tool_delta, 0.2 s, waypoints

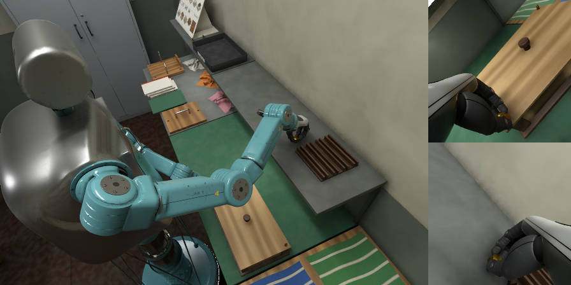R 222 725 660, 3 100 2, 86 -4 52, 12, tips 17 37 125, 21 63 126, 4 63 126. L -124 963 565, -6 100 0, -97 -6 -23, 9, tips 15 -37 126, 20 -61 125, 3 -62 126. Base. Camera 1064, -9 73 68, 99 12 0

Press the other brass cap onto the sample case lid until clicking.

R500500500500500500488t501523492i499490497m500489497 L499500501500500500491t501480493i500510497m502510496 B500500500
